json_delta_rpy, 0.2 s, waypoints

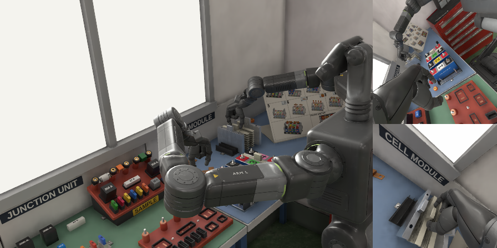R 648 -232 959, 0 1 -100, 100 1 0, 27, tips 15 17 124, 15 76 125, 7 43 74, -10 40 66, -21 39 60. L 408 233 1052, 0 0 -100, -1 100 0, 24, tips 15 -19 124, 15 -74 126, 6 -43 74, -10 -40 66, -22 -39 59. Base. Camera -412 1020 1724, 68 -61 -41, -69 -72 -8

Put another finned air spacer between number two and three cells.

{"right": {"position": {"x": 0.1, "y": 0.2, "z": 0.2}, "grip": 0.18, "thumb": {"thumb_x": 0.0, "thumb_y": 9.0, "thumb_z": 0.0}, "index": {"index_x": 0.0, "index_y": -8.0, "index_z": 0.0}, "middle": {"middle_x": 0.0, "middle_y": 0.0, "middle_z": 0.1}, "little": {"little_x": 0.2, "little_y": 0.0, "little_z": 0.1}}, "left": {"position": {"x": 0.3, "y": 0.2, "z": -0.1}, "grip": 0.26, "thumb": {"thumb_x": 0.2, "thumb_y": 0.8, "thumb_z": 0.2}, "index": {"index_x": -0.1, "index_y": 0.1, "index_z": 0.0}, "middle": {"middle_x": 0.0, "middle_y": -0.1, "middle_z": -0.3}, "ring": {"ring_x": 0.0, "ring_y": -0.1, "ring_z": 0.1}, "little": {"little_x": 0.2, "little_y": 0.0, "little_z": 0.0}}, "base": {"forward": -0.1, "left": 0.0, "turn_left": 0.0}}
